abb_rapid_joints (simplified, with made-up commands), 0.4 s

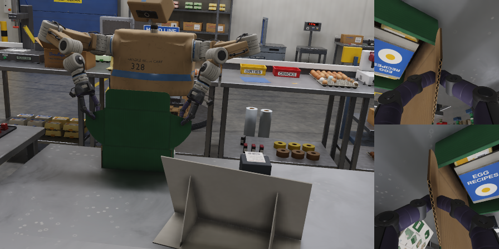R joints 110 36 -114 95 -45 13 4, 496 -169 222, 25 43 -87, -87 50 0, 0, tips 0 -9 146, 0 6 146. L joints 110 41 -114 99 -47 11 6, 486 195 221, 27 -41 -87, 84 55 0, 0, tips 0 7 146, 0 -7 146. Torso joints 545. Base. Camera 2029 284 693, -95 -4 -30, -6 100 6
T_ROB_R: MoveAbsJ [109.5,36.2,-114.4,94.8,-45.2,13.3,4.3], v10, fine, tool0;
T_ROB_R: g_MoveTo 0.0;
T_ROB_R: Set_thumb [0.0,-8.7,145.6];
T_ROB_R: Set_index [0.0,5.8,145.5];
T_ROB_L: MoveAbsJ [110.0,41.5,-113.9,99.3,-46.8,11.0,5.5], v10, fine, tool0;
T_ROB_L: g_MoveTo 0.0;
T_ROB_L: Set_thumb [0.0,7.3,145.8];
T_ROB_L: Set_index [0.0,-7.0,145.6];
Set_torso [544.9];
Set_base [0.0,0.0,0.0];

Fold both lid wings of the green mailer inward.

T_ROB_R: MoveAbsJ [110.0,35.0,-112.0,106.9,-48.8,-3.3,30.2], v150, fine, tool0;
T_ROB_R: g_MoveTo 0.5;
T_ROB_R: Set_thumb [0.0,1.4,141.1];
T_ROB_R: Set_index [0.0,-6.2,139.5];
T_ROB_L: MoveAbsJ [111.0,39.4,-112.8,110.9,-49.7,-5.0,32.1], v150, fine, tool0;
T_ROB_L: Set_thumb [0.0,-4.2,140.3];
T_ROB_L: Set_index [0.0,6.9,138.8];
Set_torso [546.3];
Set_base [-0.1,0.0,0.0];
